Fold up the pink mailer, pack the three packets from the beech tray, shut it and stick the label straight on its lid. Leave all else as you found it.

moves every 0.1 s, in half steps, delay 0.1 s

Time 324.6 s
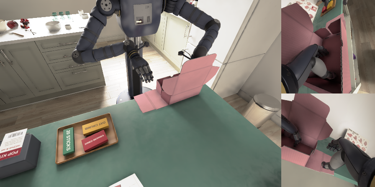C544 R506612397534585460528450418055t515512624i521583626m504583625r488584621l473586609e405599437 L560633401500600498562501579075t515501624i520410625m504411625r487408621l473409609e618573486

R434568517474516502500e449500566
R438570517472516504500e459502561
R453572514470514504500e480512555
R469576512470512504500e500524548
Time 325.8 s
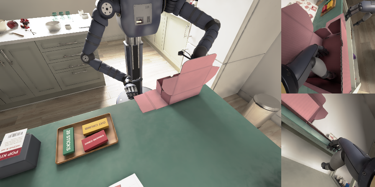C544 R490653394524548415512412454057t515511624i521583626m504583625r488584621l473585609e406613460 L560633401500600498562501579075t515501624i521410625m504411625r487408621l473409609e618573486

hold
hold
hold
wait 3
R504468496500494498500
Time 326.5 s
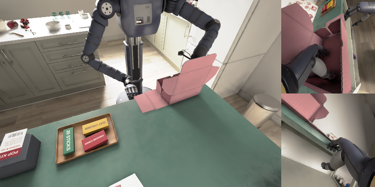C544 R490653394523549416513413453057t515511624i521583626m504583625r488584621l473585609e407613459 L560633401500600498562501579075t515501624i521410625m504411625r487408621l473409609e618573486

R508432495500488496500
R515422491502484496500
R523426486500484496500
R538436481498482496500
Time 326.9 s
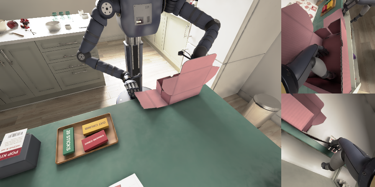C544 R492641393531548418514413454057t515511624i521583626m504582625r488584621l473585609e400608456 L560633401500600498562501579075t515501624i521410625m504411625r487408621l473409609e618573486

R552448478500480496500e505486464
R560460481500482496500e517494465
R561472487502484498500
R559474491504484506500
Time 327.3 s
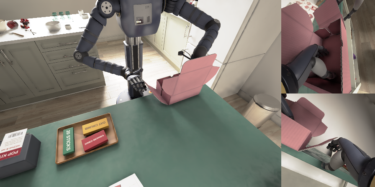C544 R502628390543546423517412457057t515511624i521582626m504583625r488584621l473585609e401605450 L560633401500600498562501579075t515501624i521410625m504411625r487408621l473409609e618573486

R555468492505486516500
R546470496502488524500
R542478499498488530500
R540482501495488534500i501503499
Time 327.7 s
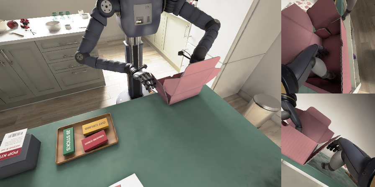C544 R513622390546553429531415457056t515511624i520581626m504583625r488584621l473585609e405605445 L560633401500600498562501579075t515501624i521410625m504411625r487408621l473409609e618573486

R538486503493490536500
R538490503491488535500e517480457
R536494501491484533500i501503500
R538496503492480531500i502504500
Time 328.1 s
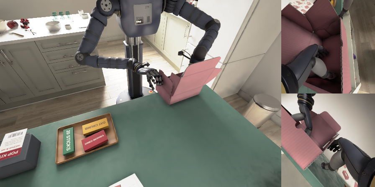C544 R520618391538559429555424466056t515511624i520581625m504583625r488584621l473585609e408602437 L560633401501600498562501579075t515501624i521410625m504411625r487408621l473409609e618573486

R544498505492478531500i503506500
R544502505492476531500 Lt502490501i500501501
R542504505492474529500i504509501 Lt503488501
R536510503494472528500i506511501
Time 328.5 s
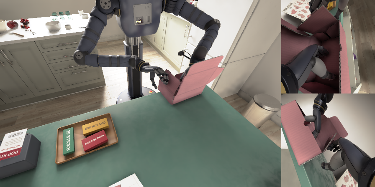C544 R526617391534562429574436481054t515511624i518577624m504583625r488584621l473585609e411596428 L561633401500600497562502579077t512504624i521411625m504413625r487408621l473409609e619573487

R528514498494470526500i506511501
R519518491496470526500i505507500 Lm500499500
R511520487498472526500t500501500i501499500m500499500r500499500
R509520485500474524500t500505500i499496500
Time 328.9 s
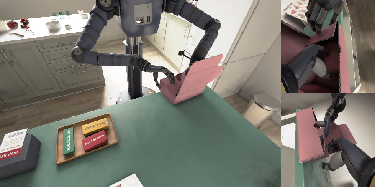C544 R532618391537564433587451502060t515511624i523589625m504583625r488584621l473585609e414587420 L561633402500600498562502579075t513501624i521410626m504410625r487408621l473409609e618573486

R509520485500478522500t501510500i498492501m500497500
R505522484501488516500t501514498i500490500m500496499
R503522486t500496500i502494501m500501500
Ri502497500m500502500
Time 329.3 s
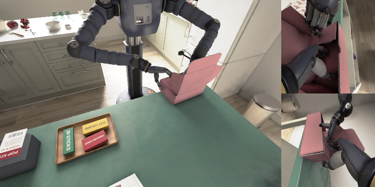C544 R534619390539568438591463517047t516520624i518584625m504580625r488583621l473585609e415576413 L561633402500600498562502579075t512500624i520410626m504410625r487408621l473409609e618573486

R503514492502500504500
R502514494i503498500 Lt503492501
R503516492502500506500t500501500i503496500m500498500r500497500l500497500 Lt503493501
R505524486501492514500t500506500i502497501m500499500
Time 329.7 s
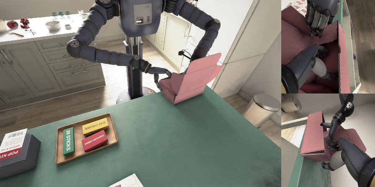C544 R534620390539568438592464518055t515512624i519583625m504582625r488583621l473585609e415576413 L561633402500600498562502579075t512500624i520410626m504410625r487408621l473409609e618573486

R508534481498484524500t501513499i502494500m500497500r500495500l500495500
R504540478496484524500t501523496i502487499m500494499r500497500
R500540480498488522500t501523495i503483499m500493499r500496500l500496500
R495538482498492520500t502523493i503478498m500492499r500496500l500496500 Lt503494501i500502500
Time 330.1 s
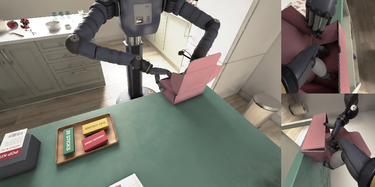C544 R535621389539570440592473529042t516525623i517584625m504579625r488578622l473580609e419568408 L561633402500600498561502579074t512500624i521409626m503413625r487408621l473409609e618573486

R497522486497490516500t502513496i501483498 L500534504502502500500t503494501
R499514490497490514500t502511497i500486498m500492499r500493500l500493500 Lt502494501
R501512492497490512500i500489498r500492500l500492500 Li501500500
R499514490497492510500t502503500i500490498r500493500l500493500 Lt502494501
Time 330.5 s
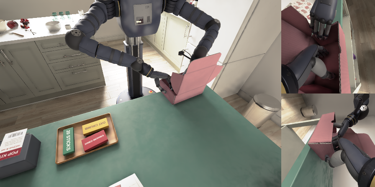C544 R534626386535573441592485536015t515540619i520570624m504570624r488573622l472575609e423560405 L561633401500600498562502578075t513501624i520411626m504412625r487408621l473409609e618573486

R497516488499496510500t502506499i500489498r500496500 Li501500500m500498501
R493516487499500510500t502509497i500487497m501496499l500498500 L502534504
R491516487497502510500t503513495i500486496m501495499 Lt502495501i501500500
R491518485497502510500t503516493i500482495m501493498r500495499
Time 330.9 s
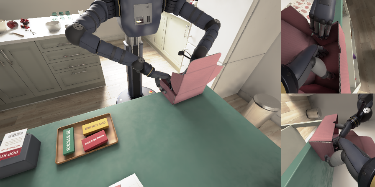C544 R534626386534574441591491541014t516540620i520570625m504569624r488567622l472568609e426554403 L561633402500600498562501578075t513501624i520410625m504411625r487408621l473409609e618573486

R489518485499502510500
R487518483499502510500i501481495
R487520483497504510500m500492498r500495499
R485520481i501480495
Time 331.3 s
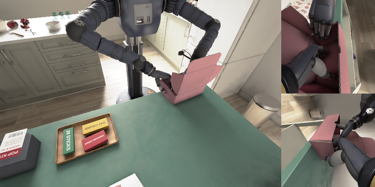C544 R534626386531574440591497542013t517541620i519571625m504569624r487565622l472567609e429550402 L561633402500600498562501578075t513500624i521410625m504411625r487408621l473409609e618573486

R483518481t502517492i501481495r500497499
R482518478r501498499 Lt502495500
R482518477
R482516478r501495499
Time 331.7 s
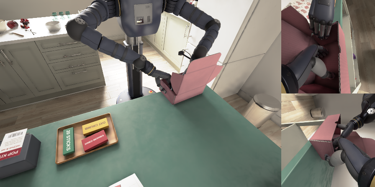C544 R533625386530574439591499542013t517542620i520572625m504569624r487566622l472567609e429549402 L561633402500600498562501578075t513499624i521410625m504410625r487408621l473409609e618573486

R484516479 Lt502497501
R487516481t501516492 Lt502499501
Rr500497499 Lm500503500
hold
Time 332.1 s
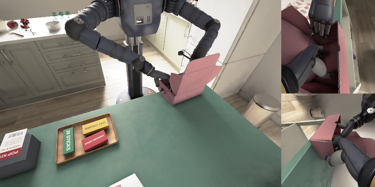C544 R532625385529574439591499542013t517542620i520572625m504569624r488566622l472567609e428548402 L560633402500600498563501578073t513496624i521410625m504407625r487408621l472409609e618573486

hold
R489512481r500496499
R489508481
R489506481
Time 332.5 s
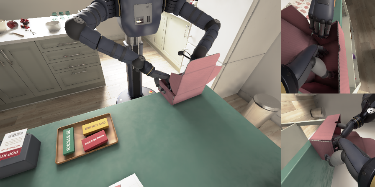C544 R532625385529574439591499542013t517542620i520572625m504569624r488566622l472567609e428548402 L560633402501600499562501578072t513496624i521410625m504407625r487408621l472409609e618573486

L506534504
hold
R489508483
hold
R489504483
R489500483
R491498483
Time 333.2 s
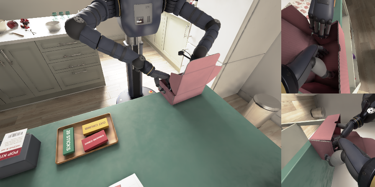C544 R532625385529574439591499542013t518542620i520572625m504569625r488566622l472567609e428547402 L560633401500600499562501578072t514496624i521410625m504408625r487408621l472409609e618573485

Rr500497499
R495500486
hold
hold
R495498488502504494500
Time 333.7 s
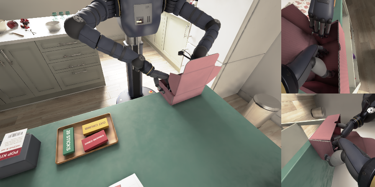C544 R531625385528574439591500542013t518542620i521572625m504569624r488565622l472567609e428547402 L560633401501600499562500578069t514493624i521410625m504409625r487408621l472409609e618572485

R495496488505504488500t499516492
R497494490505502484500t499519491i499478494m500489497r500495499l500497500
R497492490505502484500
R497490492507502485500t500520490l500497500
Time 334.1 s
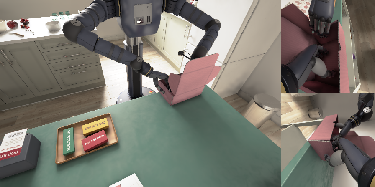C544 R531625385533574442591492541012t518542621i521570625m504568625r487565622l472567609e424551403 L560633401501600499562500578069t515494624i521410625m504409625r487408621l472409609e618572485

R499488492505502484500t500522489m501490497r501494498l500498500
R501488492503502488500i500481495
R501490492t500523488m500490497l500499500
hold
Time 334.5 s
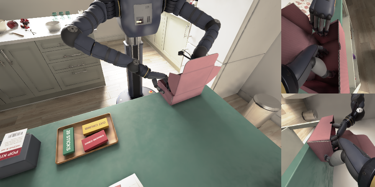C544 R530624385540574445590482541011t518540621i521567625m505567625r488565622l472563609e419557405 L560633401500600499562501578071t515495624i521410625m504409625r487408621l472409609e618572486

Rt500525487i499481494m500489496l500498500
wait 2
R502492494498502500500
R504492494498502502500
R506492496498502502500
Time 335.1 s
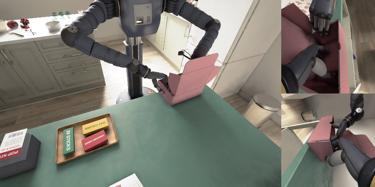C544 R531624385540574445590482541011t518540622i521567626m504566625r488565622l472561609e419557405 L560633401500600499562501578071t515495624i521410625m504409625r487408621l472409609e618572486

R506494496498502502500
R508494499t500523489i499483495m500490497r500496499
R508496501500500502500t499519491i499485495m500492497r500497499
R510498503498500502500t498515494i499489497m500494498
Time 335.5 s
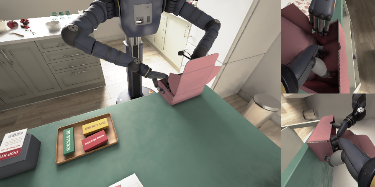C544 R531624385538574444590485540011t518539622i521566626m504565625r488564622l472561609e421556405 L560633401500600499562501578071t516495624i521410625m504409625r487408621l472409609e618572486

R510498503498500502500t498510496i500493498m500496498r500499500
R510498503500500502500t499504499i500498500m500499500
R508498503500500504500t500501499i500501500m500502500r500502500l500501500
R508502503500500504500t500500499i500503500m500503500r500503500l500503500
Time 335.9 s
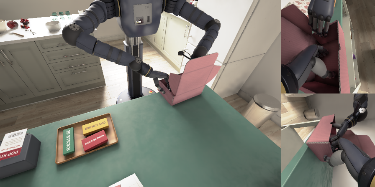C544 R532624385537573443590487541013t517537623i521565626m504564625r488563622l472561609e423555404 L560633401500600499562501578072t515497624i521410625m504410625r487408621l472409609e618572486

R508506503500500504500t500502499i500501500m500501500r500502500l500501500
R506506502500500504500t500502499i500501500m500502500r500502500l500502500e514490495
R508506503500500504500t500496499i500504499m500506500r500506500l500507500
R508506503500500504500t500493500i500504499m500504500r500505500l501509500
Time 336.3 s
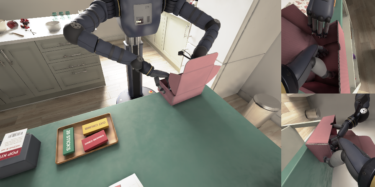C544 R533623386535574442591489541021t517532623i521570626m504567625r488566622l472563609e425552403 L560633401501600499562501578072t515497624i521410625m504410625r487408621l472409609e618573486

R508506501500500504500t499492500i500504499r500504500l500508500
R506506498498500504500t499492501i500504500m500501500r500503500l500506500
R506508498498500504500t499493501l500503500
R506514494498500506500t500497501
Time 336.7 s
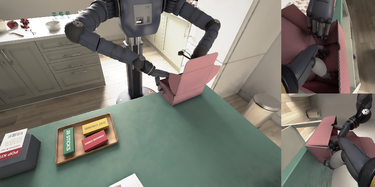C544 R534624387533574441591492541035t515522624i521575625m504571625r488571622l472573610e427551402 L560633401501600499562501578072t515497624i521410625m504410625r487408621l472409609e618573486

R509520489497500508500t500501500i501500500
R509522487497500510500i501499500
R507522487497500510500t500504500i500501500m500498500r500498500l500498500
R505516490t500508499i500497500r500497500l500497500
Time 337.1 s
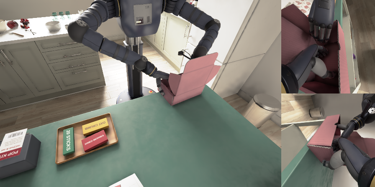C544 R535627386529574440591498541039t515520624i521577625m504572625r488573622l472574609e432550401 L560633401501600499562501578072t515497624i521410625m504410625r487408621l472409609e618573486

R500506494r500497500
R498504494t500506499i500495500m500498500r500497500l500498500
R500502494t501506499i499494500m500496499l500498500
R498502494t501507499m500495499r500498500l500498500
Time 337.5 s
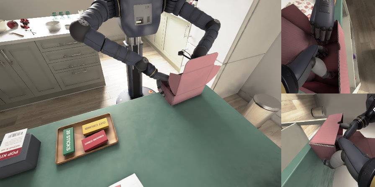C544 R535629385528574439591500542032t515526624i521576625m504570625r488569622l472571609e433550401 L560633401501600499562501578072t515497624i521410625m504410625r487408621l472409609e618573486

R498502494t501508499i500494499r500498500l500498500
R498502494t501509498i500494499m500495499r500497500l500497500
R498502494t500509498i500494499m501495499r500497500l500497500
R500502494t500510498i500494499m501494499l500497500
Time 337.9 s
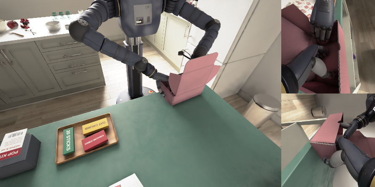C544 R534629384528574439591500542023t516531623i521571625m504566625r488566622l472569610e432549401 L560633401501600499562501578072t515497624i521410625m504410625r487408621l472409609e618573486

R500502494t500510498i500494499m500494499r500498500
R498502494t500511497i500493499m500493498r500498500l500498500
R498500494t500513496i500492498m500492497r500497500l500498500
R499500492t501513496i500491498m500491497l500498500
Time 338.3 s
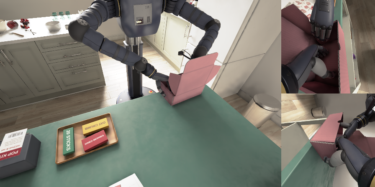C544 R534628384528574439591500542018t516533623i521569625m504565625r488564622l472566610e432549401 L560633401501600499562501578072t515497624i521410625m504410625r487408621l472409609e618573486

R499498492t501514495i500490498m500490497l500498500
R499498492t501515495i499489498r500497499
R499496490t500516494i499488497m501489496
R497496490t500518494i499488497m501489496r500497499l500499500
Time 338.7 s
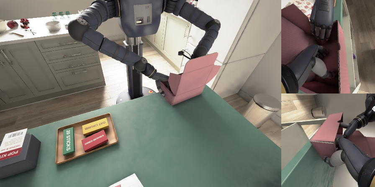C544 R534628384528574439591500542017t516534623i521568625m504565626r488562622l472563610e432549401 L560633401500600499562501578072t515497624i521410625m504410625r487408621l472409609e618573486

R497494490t500519493i500487496m501488496r500497499
hold
Rt500519492i499486496m500487495r501496499l500498500
Rt499520492m500487495
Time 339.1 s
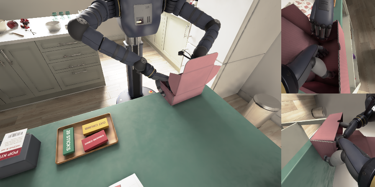C544 R533628383528574439591500542012t517537623i522565625m505563625r487561621l472562610e431548401 L560633401500600499562501578072t515497624i521410625m504410625r487408621l472409609e618573486

Rt499521491i499488496r500496499
Rt499522490i500489496m500488495r500496499l501499500
Rt500522490i500490497m500488495r500495498l501499500
Rt499522490l500498500
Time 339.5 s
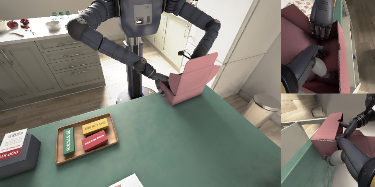C544 R533628383528574439591500542004t517540622i521559623m505559625r488560621l472560610e431548401 L560633401500600499562501578072t515497624i521410625m504410625r487408621l472409609e618573486

Rt499524489i499490497m500488495r501495498
R504502494t500525488i499489496m500487495l500497499
R504508494t500526487i499488496m500486494l501497499
R506514494500500500500
R507520492
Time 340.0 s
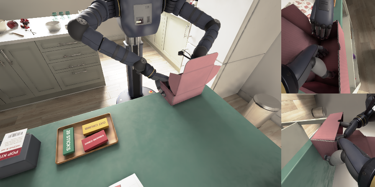C544 R533628383528574439591500542003t516540623i521558624m503558625r488559621l472559609e431548401 L560633401501600499562501578072t515497624i521410625m504410625r487408621l472409609e618573486

R507526492502500500500
R507530490
R507530490502500500500t505530485i500488495m502491496r500498500
hold
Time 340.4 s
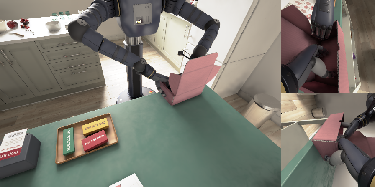C544 R533629383529574439590500543003t514539623i520557624m502557625r488558620l472558609e432550401 L560633402501600498562501578072t513496624i521410625m504410625r487408621l472409609e618573486

hold
hold
hold
Re502522502
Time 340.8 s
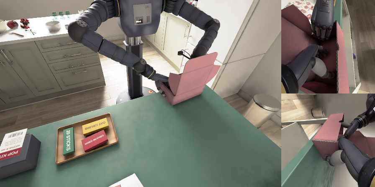C544 R533629383530573438590500543003t514539623i521557623m504557625r488558621l472558609e431551402 L560633402501600498562501578072t513496624i521409625m504410625r487408621l472409609e618573486

Re494536506
Re491542507
Re491548509
Re485552513
